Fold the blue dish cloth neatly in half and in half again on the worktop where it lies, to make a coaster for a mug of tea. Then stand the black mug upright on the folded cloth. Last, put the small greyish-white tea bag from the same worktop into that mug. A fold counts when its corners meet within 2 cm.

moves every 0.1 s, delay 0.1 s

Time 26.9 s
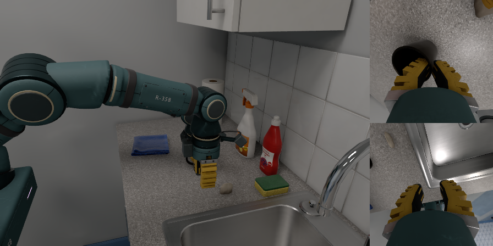C524 R511599392500600500518500402035e436532358 L512622452515597520459524412003e422557448

hold
L500486501
L499472502
L494462505
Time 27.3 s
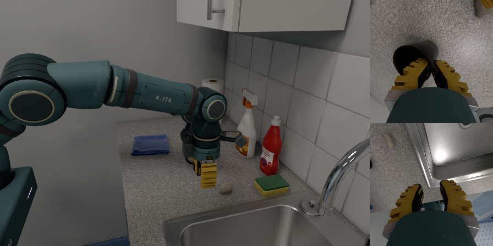C524 R511599392500600500518500402035e436532358 L512617453515597520459524412002e421555448

L485464510
L472474521e476459525
L461487530
L456496534
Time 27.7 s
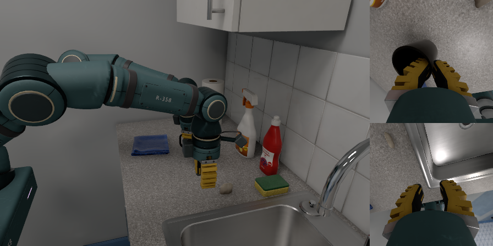C524 R511599392500600500518500402035e436532358 L501606461515597520459524412002e412539457

L455498534
L454499533
L454499535
L455499534
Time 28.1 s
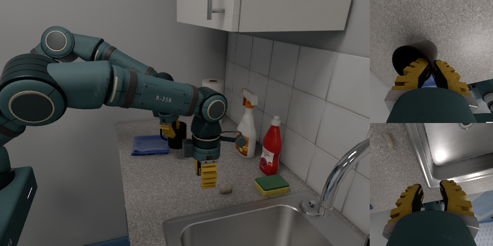C524 R511599392500600500518500402035e436532358 L481606475516597520459524412002e396525468

L455499534
L456501533
L458504532
L471512522
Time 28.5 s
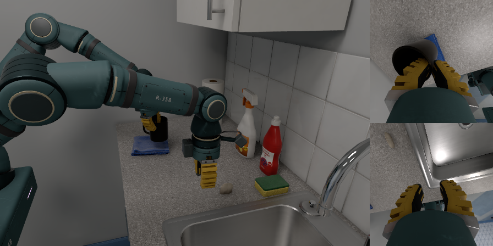C524 R511599392500600500518500402035e436532358 L463607489515597520459524412002e382517475

L483518512
L494514504
L498505502500500500500
hold
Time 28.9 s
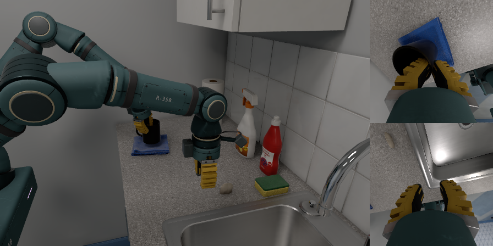C524 R511599392500600500518500402035e436532358 L458613493515597519459524412002e381517477

hold
hold
hold
L501499499
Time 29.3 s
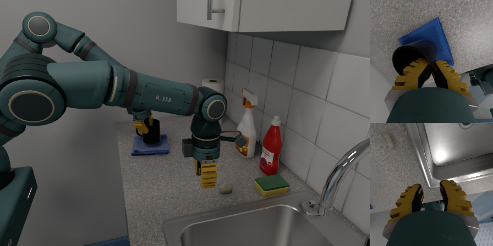C524 R511599392500600500518500402035e436532358 L458612493515597519459524412002e381517477

hold
hold
hold
hold
L500505500
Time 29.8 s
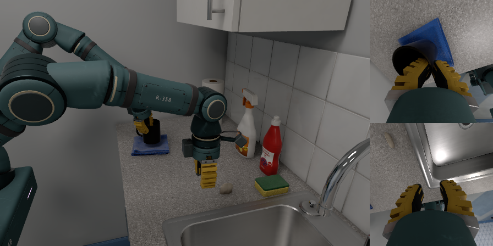C524 R511599392500600500518500402035e436532358 L458612492515597519459524412002e381518477

L500511500
L500514500
L500514500500500500520
L500508500
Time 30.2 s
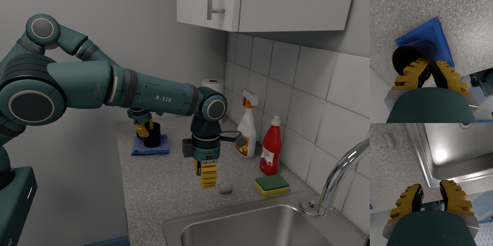C524 R511599392500600500518500402035e436532358 L459618493515597519459524412002e384520477

L499503500
hold
hold
hold
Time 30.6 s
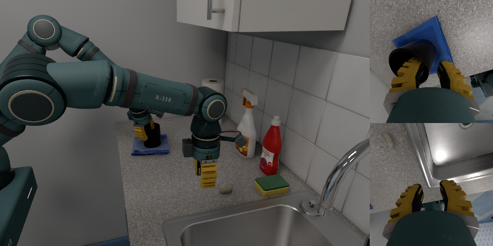C524 R511599392500600500518500402035e436532358 L458618493515597519459524412028e384520477

hold
hold
hold
hold
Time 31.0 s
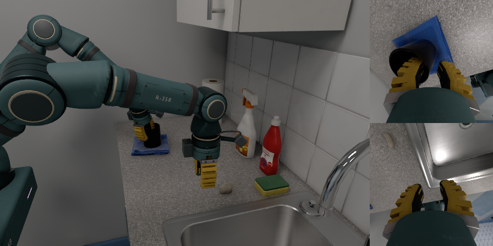C524 R511599392500600500518500402035e436532358 L458618493515597519459524412028e384520477

R507503511501500497500 L499484500
R516506523503500493500 L498468502
R523510535505500489500 L493461508499500501500
R527513540506501486500 L485464517498500502500
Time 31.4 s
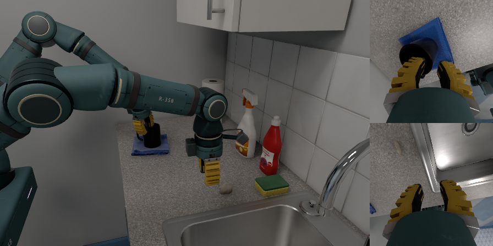C524 R517601400509600504519502402035e438536362 L457608494515597519459523412028e378516477

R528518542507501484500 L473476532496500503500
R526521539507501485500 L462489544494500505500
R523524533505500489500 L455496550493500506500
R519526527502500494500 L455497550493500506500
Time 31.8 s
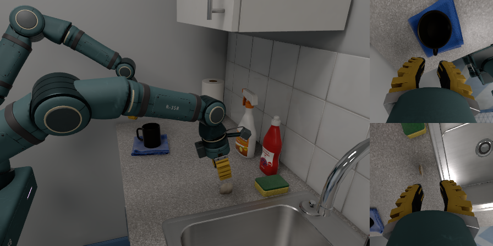C524 R527610416528595512518507402035e441545371 L442601510509599512457514411028e367513482

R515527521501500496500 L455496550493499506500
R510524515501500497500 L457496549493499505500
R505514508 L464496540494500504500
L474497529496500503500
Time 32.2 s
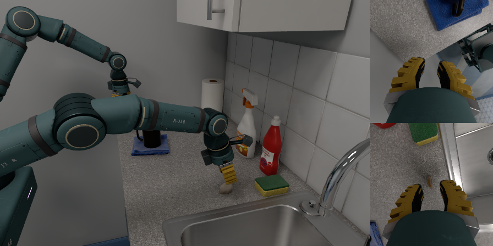C524 R532619423531594513519507402035e444556377 L425599530502600502457502410028e359514488

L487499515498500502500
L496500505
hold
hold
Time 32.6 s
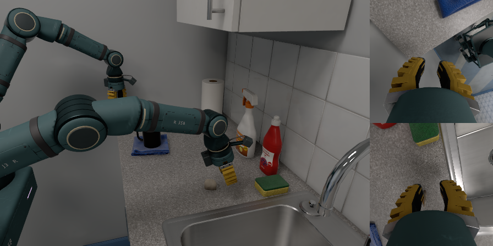C524 R532619423531594513519508402035e444555377 L421599534500600500457500410028e358515489

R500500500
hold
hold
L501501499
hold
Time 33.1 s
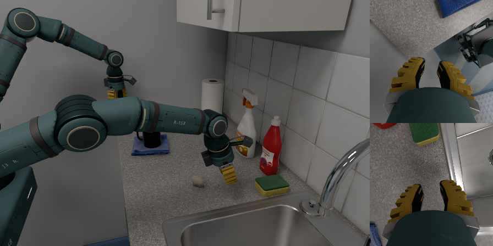C524 R532619423531594513519508402035e444556377 L421599534500600500457500410028e358515489

hold
hold
R486500506499508506500
R472499512498516513500
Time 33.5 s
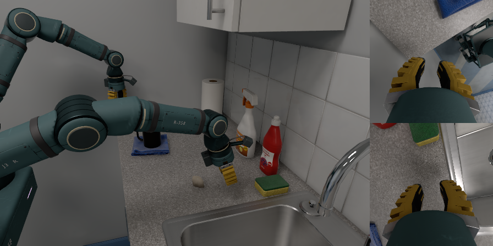C524 R530619424529595512514508401035e443555378 L421599533500600500457500410028e358515489

R462499517497520516500
R459500517497521518500
R462500515497520517500
R469500513497517514500
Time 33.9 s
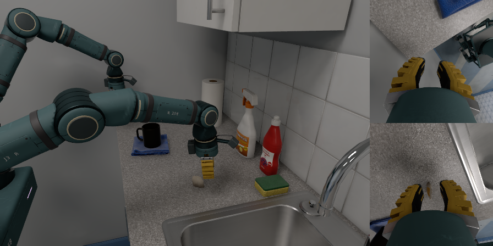C524 R514619430507600502484504401035e440554385 L421599533500600500457500410028e358515489

R481500508498510509500
R493500503
hold
R500500500500500500500
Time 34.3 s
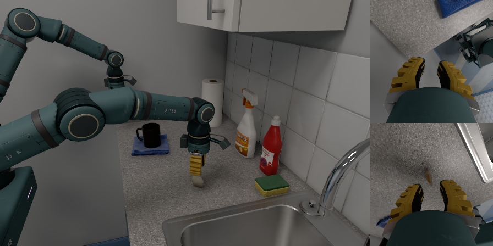C524 R509619433500600500475500403035e440555387 L421599533500600500457500410028e358515489

R500500500
R500502500
R501512501
R501522502
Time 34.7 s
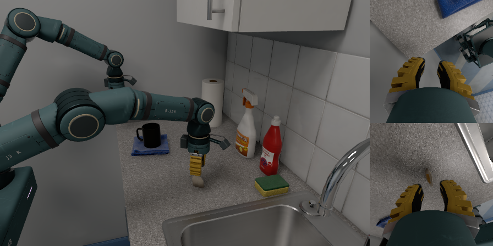C524 R509620433500600500475500403035e440556387 L421599533500600500457500410028e358515489

R501526502
R501521501
R500513500
R500504500
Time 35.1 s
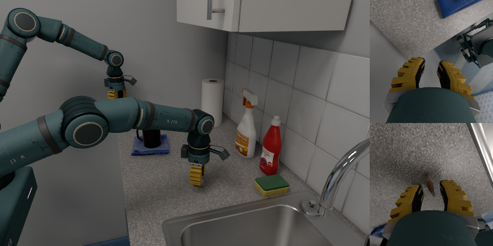C524 R509629433500600500475500403035e441560388 L421599533500600500457500410028e358515489

hold
R500500500500500500465
hold
hold
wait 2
